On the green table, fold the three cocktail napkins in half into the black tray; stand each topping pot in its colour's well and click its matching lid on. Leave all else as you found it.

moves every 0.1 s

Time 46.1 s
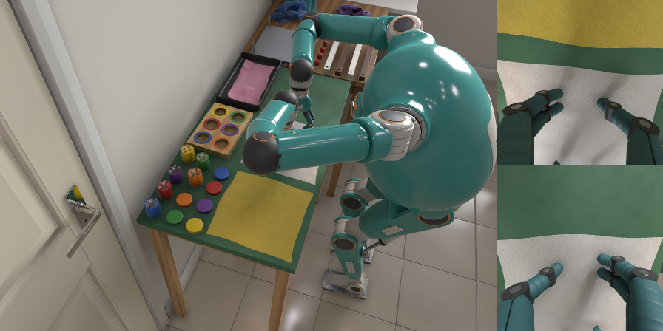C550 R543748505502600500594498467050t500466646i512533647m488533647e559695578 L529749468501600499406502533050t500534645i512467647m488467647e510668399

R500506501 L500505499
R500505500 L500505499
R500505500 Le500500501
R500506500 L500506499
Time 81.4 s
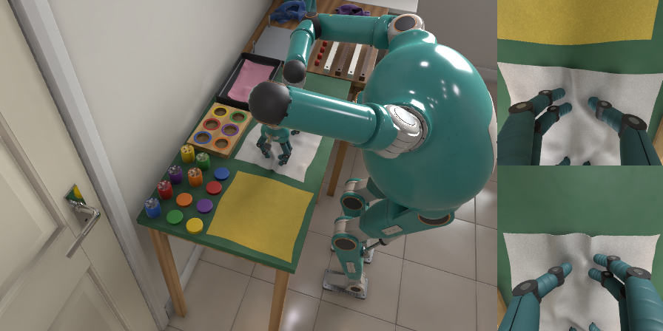C550 R537749505501600500592499461027t500479645i512528648m488520647e558695576 L523748471501600500408501540027t500520646i512470648m488481647e513644414

Li500512498
R497503501
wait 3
Rt500505500i500487499m500495500
hold
hold
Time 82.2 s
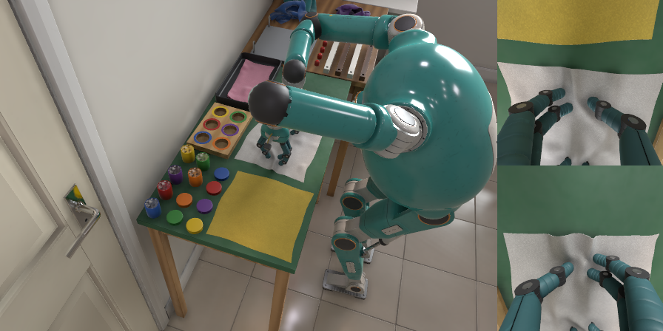C550 R537749505501600500592499461021t500483646i512526648m488516647e558695576 L523748471501600499408501540026t500519646i512470648m488482647e513644414

hold
hold
hold
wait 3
R497503502501500502500 L495504501501500502500
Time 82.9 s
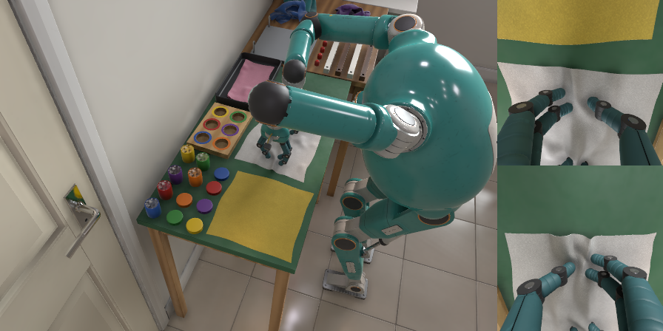C550 R537749505501600500592499460018t500484646i512524648m488515646e558695576 L523748471501600499408501540026t500519646i512470648m488482647e513644414

R496503502 L493504502501500503500
R496503501501500502500 L492503503502501504500
R496503501501500503500 L492503503502501504500
R497503502501500503500 L492504502502500503500
